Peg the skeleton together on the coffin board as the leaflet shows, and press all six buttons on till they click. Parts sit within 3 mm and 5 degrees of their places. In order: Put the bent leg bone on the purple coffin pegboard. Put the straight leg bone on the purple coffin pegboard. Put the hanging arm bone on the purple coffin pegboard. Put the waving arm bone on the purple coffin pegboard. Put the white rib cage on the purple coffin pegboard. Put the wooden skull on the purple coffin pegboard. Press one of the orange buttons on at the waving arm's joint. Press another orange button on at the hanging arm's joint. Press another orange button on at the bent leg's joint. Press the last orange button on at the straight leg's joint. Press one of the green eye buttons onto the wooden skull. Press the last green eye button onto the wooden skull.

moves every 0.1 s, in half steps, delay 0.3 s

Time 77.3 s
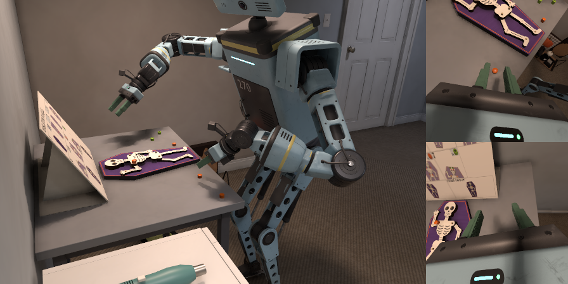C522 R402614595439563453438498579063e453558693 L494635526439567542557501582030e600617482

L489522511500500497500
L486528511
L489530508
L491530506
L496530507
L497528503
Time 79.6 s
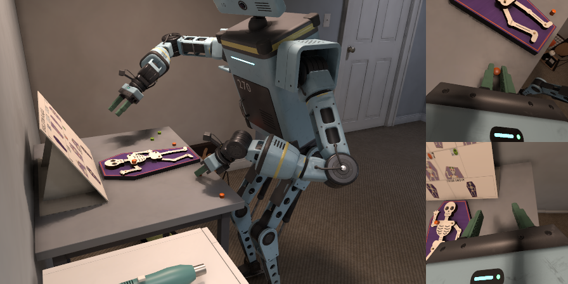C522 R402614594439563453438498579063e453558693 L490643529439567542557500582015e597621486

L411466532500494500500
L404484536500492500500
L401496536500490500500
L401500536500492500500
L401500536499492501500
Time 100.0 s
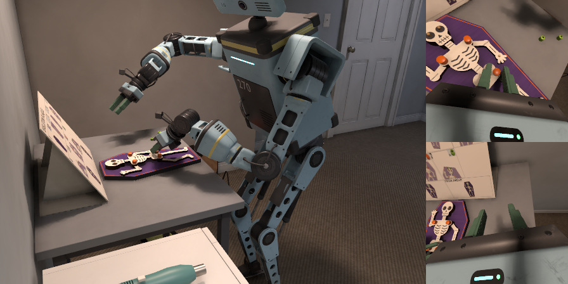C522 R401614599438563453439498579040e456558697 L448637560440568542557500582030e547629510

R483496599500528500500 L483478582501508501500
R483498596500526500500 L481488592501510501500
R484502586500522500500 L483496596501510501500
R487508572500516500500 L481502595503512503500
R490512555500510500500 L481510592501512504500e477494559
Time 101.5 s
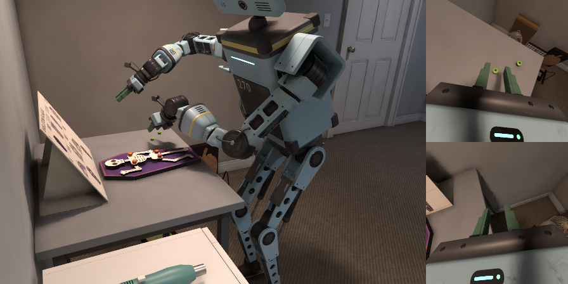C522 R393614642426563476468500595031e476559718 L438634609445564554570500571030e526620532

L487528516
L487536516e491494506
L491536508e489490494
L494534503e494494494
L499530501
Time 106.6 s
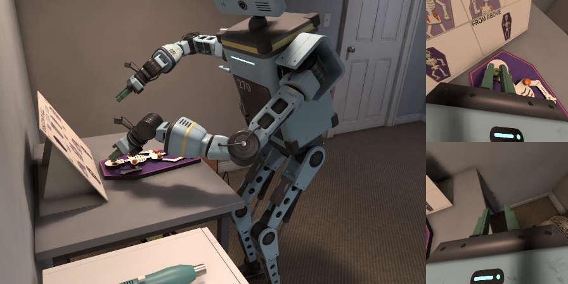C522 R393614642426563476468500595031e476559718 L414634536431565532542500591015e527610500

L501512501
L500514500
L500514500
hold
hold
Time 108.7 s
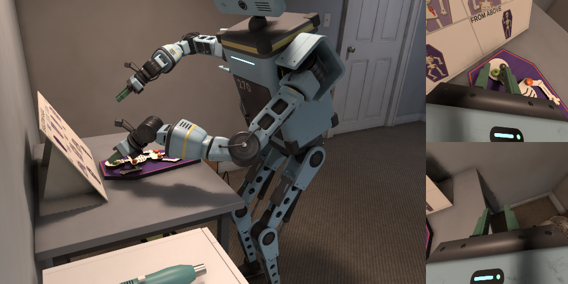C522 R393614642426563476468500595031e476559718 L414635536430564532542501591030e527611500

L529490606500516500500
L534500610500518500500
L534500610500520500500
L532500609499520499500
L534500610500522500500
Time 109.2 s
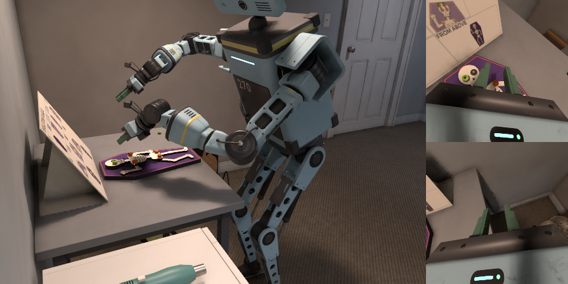C522 R393614642426563476468500595031e476559718 L420625557434564539551501586030e525612505

L534500610501522499500
L534500610501520499500
L534500608500520500500
L534504608500520500500
L532510606500518500500
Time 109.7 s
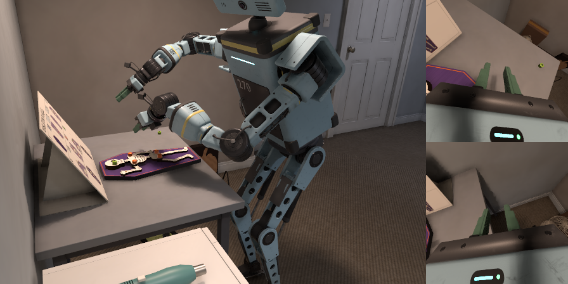C522 R393614642426563476468499595031e476559718 L430625586442564550566501575030e522614516

L534518602500516500500
L529528589500514500500
L524532575500510500500
L518532555500508500500e498500530
L511526537e493494510
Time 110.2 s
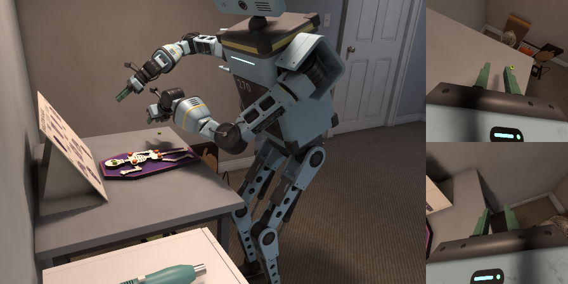C522 R393614642426563476468499595031e476559718 L439627615452565559578501562030e519614531

L506516517e493494501
hold
L500500500
hold
hold
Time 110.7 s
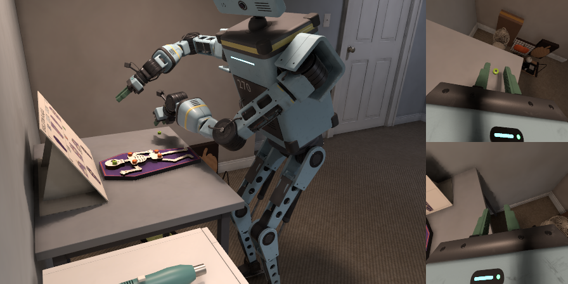C522 R393614642426563476468499595031e476559718 L443635629456565562582501558030e518613537

hold
hold
L499500499
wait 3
L497514508
L494528517
L493536518
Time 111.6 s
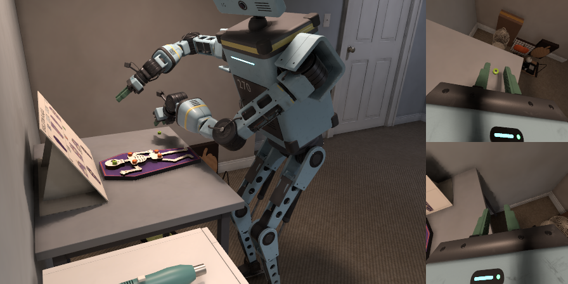C522 R393614642426563476468500595031e476559718 L443635628456565562582501558030e518613537

L494536511e497496508
L497534506e492490497
L499530501e494494497
L500520500
hold
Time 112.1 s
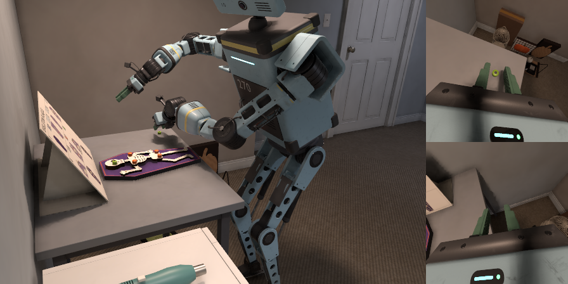C522 R393614642426563476468500595031e476559718 L441642632456565562582501558030e518613540

hold
hold
L500498500500500500470
hold
hold
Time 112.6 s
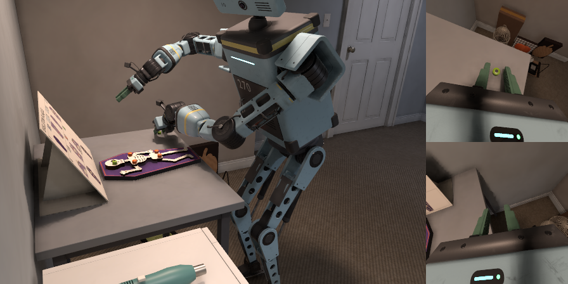C522 R393614642426563476468500595031e476559718 L441646632456565562582501558030e517612540

hold
L499490499
L499468499
L497444492
L493424482500498500500
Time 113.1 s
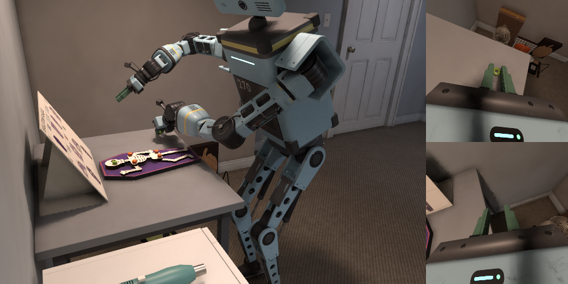C522 R393614642426563476468500595031e476559718 L441645632456565562582501558015e517612540

L485424459500496500500
L478438432500496500500
L471462411501496499500
L469482401501496499500
L468496399500494500500
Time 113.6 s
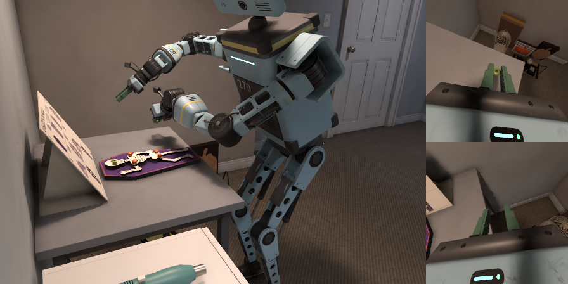C522 R393614642426563476468500595031e476559718 L439629625454565561581501559015e514608535

L466498398500494500500
L468500397500494500500
L468502397500494500500
L466502398500494500500
L466500398500494500500
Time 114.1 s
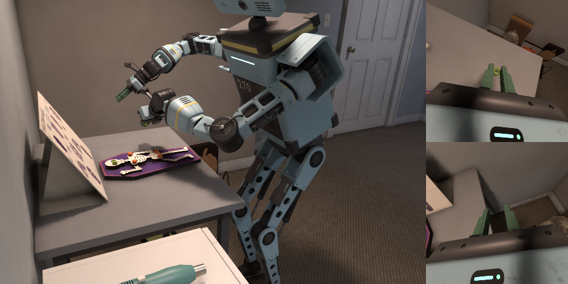C522 R393614642426563476468500595031e476559718 L431625599452565559578500563015e514606518

L468500397500494500500
L468500397500494500500
L469506398500494500500
L469512401500494500500
L472520409500494500500
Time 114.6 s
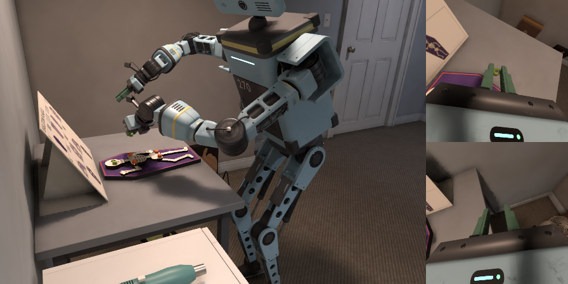C522 R393614642426563476468500595031e476559718 L421625571449565556574500567015e517603505

L475526421
L482528439499498501500
L487526456499498501500
L493522473
hold
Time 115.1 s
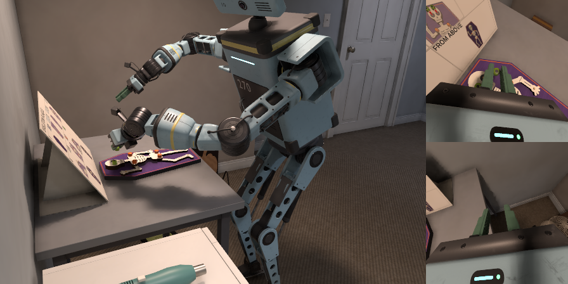C522 R393614642426563476468500595031e476559718 L414630547446565554571500570015e519600499

L499502499
hold
hold
L496506501
L494514503501500499500
hold
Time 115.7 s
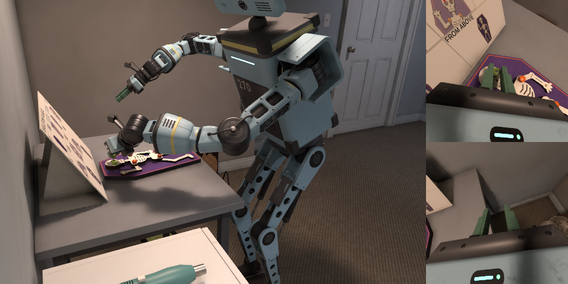C522 R393614642426563476468500595031e476559718 L412634542446565554571501571015e519600499

L499504499
hold
L500500500
hold
L500502500
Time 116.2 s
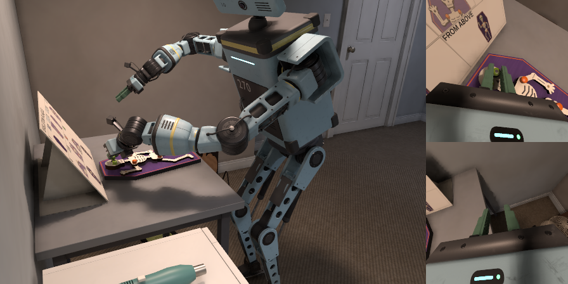C522 R393614642426563476468500595031e476559718 L411635542446565554571500571015e518600501

L500504500
L500504500
L500506500
L500508500
L500512500
L500512500
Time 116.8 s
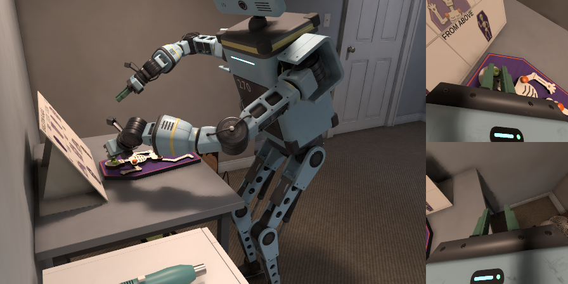C522 R393614642426563476468500595031e476559718 L411636542446565554571500571015e518600501

L500514500
L500514500
R497502500 L500512500499500499500
L500506500
L500500500
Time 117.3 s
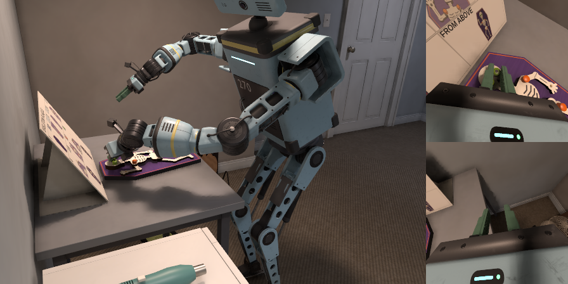C522 R394614642426563476468500595031e476559718 L412637542446564554571500571015e518601501

L500498500
hold
hold
hold
L500496500
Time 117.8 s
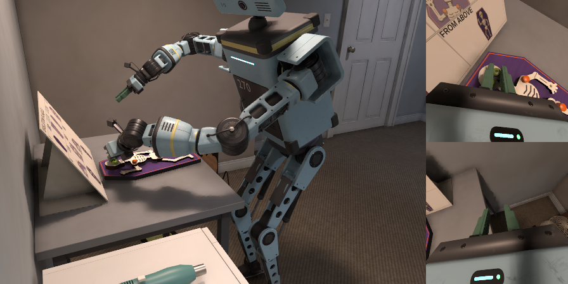C522 R393614642426563476468500595031e476559718 L412637542446565554571500571015e518601501

L500494500
hold
hold
hold
hold
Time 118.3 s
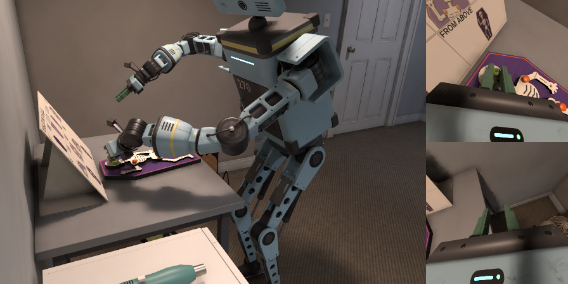C522 R393614642426563476468500595031e476559718 L412637542446565554571500571015e518601501

L500500500
L500502500
hold
L500500500
hold
hold
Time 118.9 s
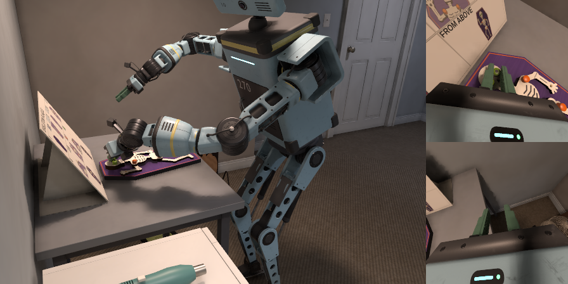C522 R393614642426563476468500595031e476559718 L411637542446565554571500571015e518601501

L500500500500500500515
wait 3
L503490500
L507468499
L521450493500496500500
L542444486500492500500
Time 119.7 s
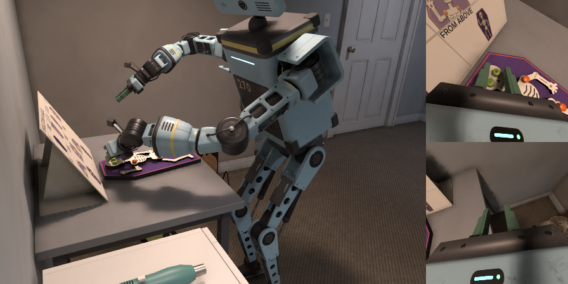C522 R393614642426563476468500595031e476559718 L411637542446565554571500571030e518601501

L564448482501488501500e557514441
L575452479501484501500e568518441
L581460479501482501500
L582464478501482501500
L575468479501484499500
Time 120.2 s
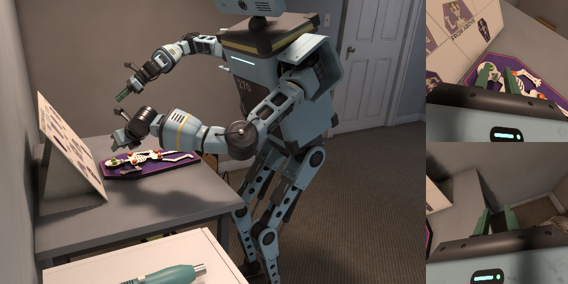C522 R393614642426563476468500595031e476559718 L420625540443564551567501575030e526601491

L567472482501488499500
L555478485500492500500
L542482489500496500500
L527488493
hold
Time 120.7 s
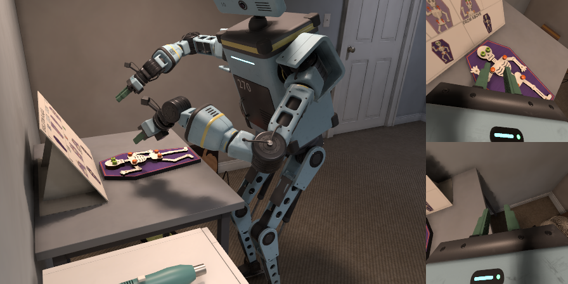C522 R393614642426563476468500595031e476559718 L441616534435563542554500584030e543603478

hold
L500500500
hold
L500500500
hold
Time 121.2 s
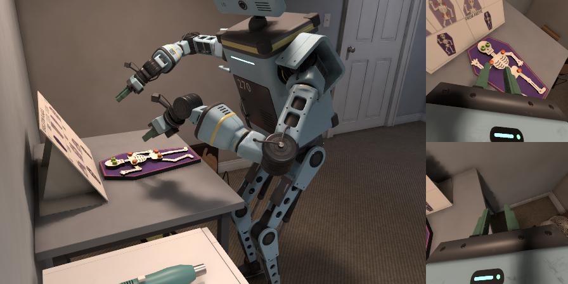C522 R393614642426563476468500595031e476559718 L447613532434563541553500585030e548603475

hold
hold
hold
hold
hold
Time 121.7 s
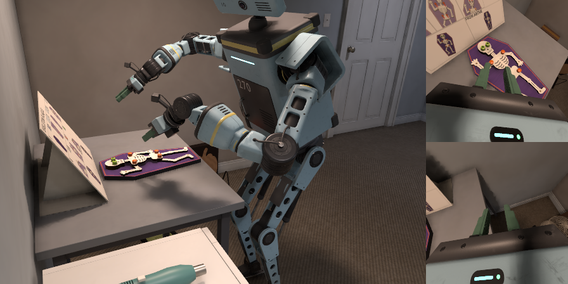C522 R393614642426563476468500595031e476559718 L447613532434563541553500585030e548603475

hold
hold
hold
hold
hold
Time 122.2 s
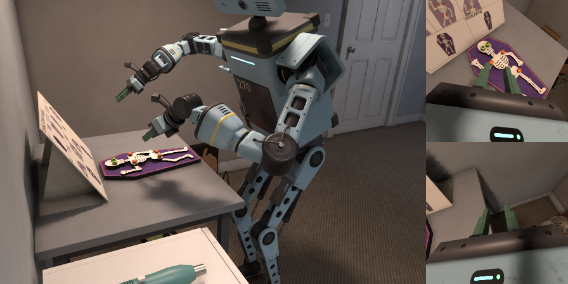C522 R393614642426563476468500595031e476559718 L447613532434563541553500585030e548603475

done
